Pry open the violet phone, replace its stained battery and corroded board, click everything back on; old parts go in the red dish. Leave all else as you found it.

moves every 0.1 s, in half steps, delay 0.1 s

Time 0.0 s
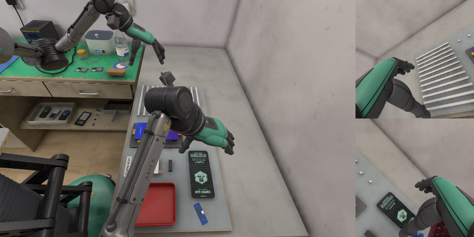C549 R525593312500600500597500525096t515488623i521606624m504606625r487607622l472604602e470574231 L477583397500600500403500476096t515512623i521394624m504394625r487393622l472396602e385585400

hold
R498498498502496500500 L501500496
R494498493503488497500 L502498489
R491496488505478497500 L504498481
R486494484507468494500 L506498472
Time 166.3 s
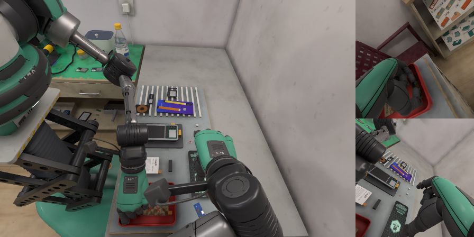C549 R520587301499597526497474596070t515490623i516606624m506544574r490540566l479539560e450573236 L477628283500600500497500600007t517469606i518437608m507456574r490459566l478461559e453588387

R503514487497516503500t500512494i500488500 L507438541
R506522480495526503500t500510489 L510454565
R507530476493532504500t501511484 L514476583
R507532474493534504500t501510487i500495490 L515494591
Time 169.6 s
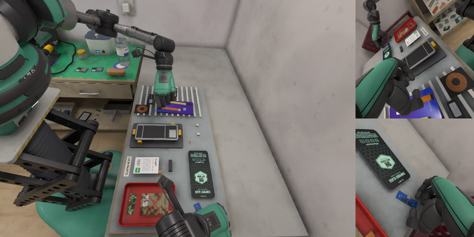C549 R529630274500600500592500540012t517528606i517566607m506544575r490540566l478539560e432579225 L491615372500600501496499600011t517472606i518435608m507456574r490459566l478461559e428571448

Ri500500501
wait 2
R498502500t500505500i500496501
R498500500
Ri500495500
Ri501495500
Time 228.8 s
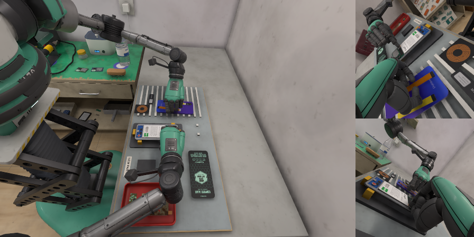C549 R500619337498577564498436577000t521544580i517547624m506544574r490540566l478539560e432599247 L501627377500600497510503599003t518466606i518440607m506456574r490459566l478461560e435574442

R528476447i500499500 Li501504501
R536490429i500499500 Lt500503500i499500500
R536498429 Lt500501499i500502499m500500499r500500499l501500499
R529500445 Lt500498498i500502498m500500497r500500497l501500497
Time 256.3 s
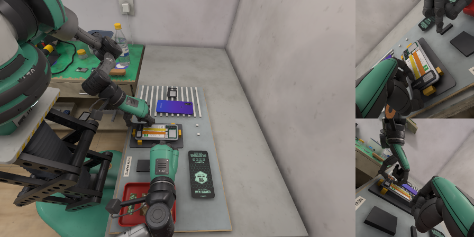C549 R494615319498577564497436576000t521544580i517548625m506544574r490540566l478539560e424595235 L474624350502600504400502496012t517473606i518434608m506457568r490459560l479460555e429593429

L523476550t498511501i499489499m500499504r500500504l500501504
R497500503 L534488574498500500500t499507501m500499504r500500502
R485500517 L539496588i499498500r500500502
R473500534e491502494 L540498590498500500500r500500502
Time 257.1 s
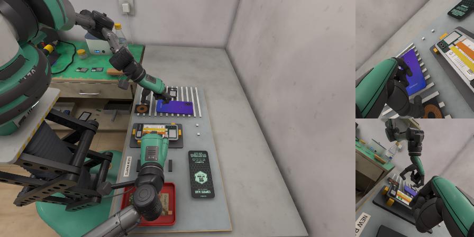C549 R484616331498577564498436577000t521544580i517548625m506544574r490540566l478539560e419597235 L489619381501600501400501496031t516484607i516422608m506456574r490460566l478461559e417570453

R452508555 L539500588498498500500
R469512535 L541500587
R485508517 L541506587
L538512582
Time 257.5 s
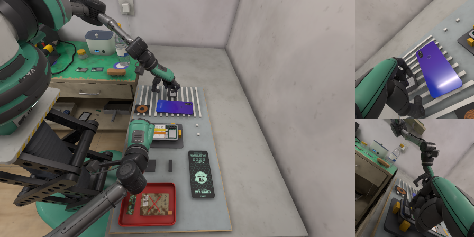C549 R476617342498577564498436577000t521544580i517548625m506544574r490540566l478539560e417599237 L496620397500600500400500496031t516484607i516422608m506456574r490460566l478461559e412561458

L527522558498500500500
L513528530
L504520511
L500506502
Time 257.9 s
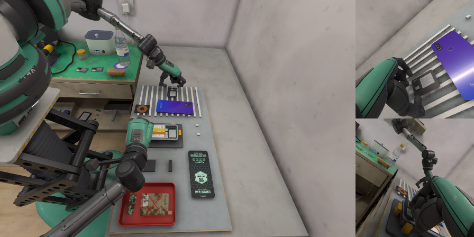C549 R475618342498577564498436577000t521544580i517548625m506544574r490540566l478539560e417599238 L502624410500600499400499496031t516484607i516422608m506456574r490460566l478461559e410558459

hold
hold
R500504500 L500504502502506498500
R500510500 L502508502502510498500
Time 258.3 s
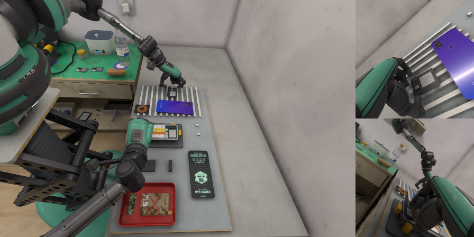C549 R475618342498577564498436577000t521544580i517548625m506544574r490540566l478539560e417599238 L502625410500600499400500496031t516484607i516422608m506456574r490460566l478461559e410558459

R498514500 L502510502
R498514500 L500510500
R500516500i500499500 L498510498
R500520500 L500508498
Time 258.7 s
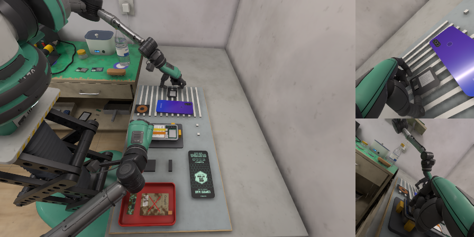C549 R475620342498576565498435576000t521544580i517550625m506544574r490540566l478539560e416600238 L503627411501600500400501500031t516484607i516422608m506456574r490460566l478461559e410559459

R500524500i500497499
R500528500
Ri500495499 L500502502
Ri501494498
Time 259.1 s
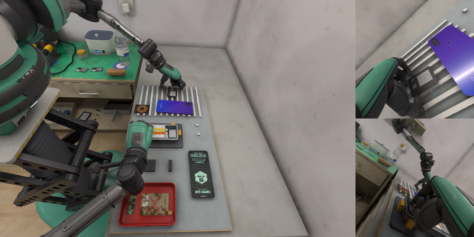C549 R475620342498576565497435576000t521544580i517552626m506544574r490540566l478539560e416600239 L502628410501600500400501500031t516484607i516422608m506456574r490460566l478461559e410559459

R501524504 L502500502500502502500
Ri501494498
Ri501493498 L502500502500500500500
Ri501492498 L502502502
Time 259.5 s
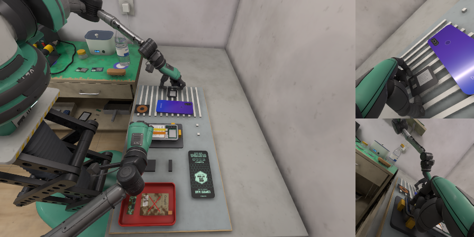C549 R475621342498575566497434575000t521544580i516553626m506544574r490540566l478539560e416600239 L502628410500600500400500501031t516484607i516422608m506456574r490460566l478461559e410559459

hold
Ri501491497
Ri501491497
Ri501490497 L502502502
L504502501
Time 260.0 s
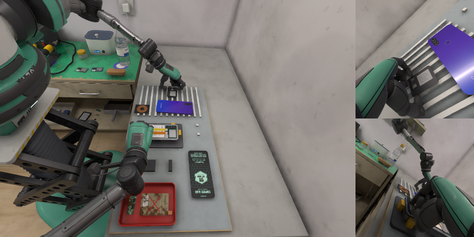C549 R475621342498575566497434575000t521544580i516552626m506544574r490540566l478539560e416600239 L502628410501600501400501501031t516484607i516422608m506456574r490460566l478461559e410559459

Ri502488496
Ri502488496
Ri502488496 L502502502
Ri502487495
R500514502 Lt501496499i501504500
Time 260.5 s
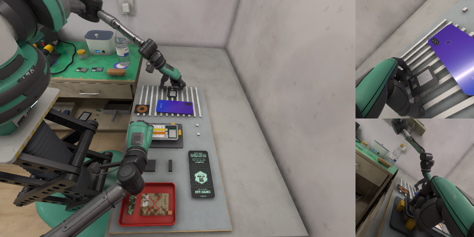C549 R475620342498575566497434575000t521544580i517550625m506544574r490540566l478539560e416600239 L503628410501600500400501501031t516484607i516422608m506456574r490460566l478461559e410559459

R500492502
R509478492 Li501505500
R521474473i502491496 Li500501499
R537478455i500497499 Lt500495499i500503499m500500498r500500498l501500499
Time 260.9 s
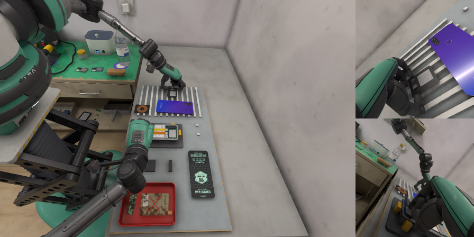C549 R477617340498577564498436577000t521543581i518542622m506544574r490540566l478539560e417598237 L503628411501600500400501501026t516482607i517426608m506456574r490460566l478461559e410559459

R551490440i499502501 Lm500500497r500500497l501499498
R559498430i499503501 Li500504499m500500497l501500497
R560502428i499505502 Lm500500497r500500497
R554500435i500502501 Lm500500497r500500497l500500498
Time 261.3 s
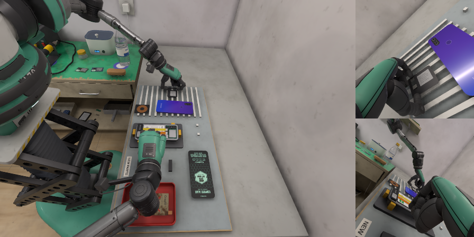C549 R489615326498576564498436576000t521543580i518545623m506544574r490540566l478539560e421596235 L503628411501600500400501501025t516481606i516425608m506456571r490460563l479461556e410559459

R539500453e521486493 Lm500500497
R523500473i500502501
Lr500499499l500499499
R502500498
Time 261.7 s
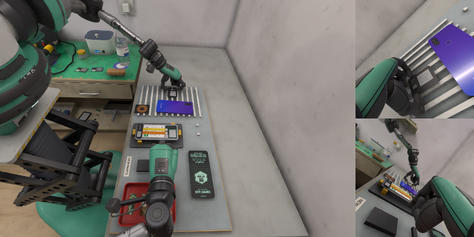C549 R494615319498576565498435576000t521544580i518547624m506544574r490540566l478539560e424594234 L503628411501600500400501501025t516481606i516425608m506456568r490460561l479460555e410559459

R500500500
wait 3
L498500498
hold
L498500500
hold
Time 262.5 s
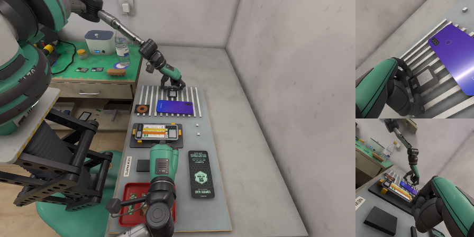C549 R494615319498577564497436576000t521544580i518547624m506544574r490540566l478539560e424594234 L503628410501600500400501501025t516481606i516425608m506456568r490459560l478459554e410559459

hold
L500494500
L500486498
L500470492
L500460480
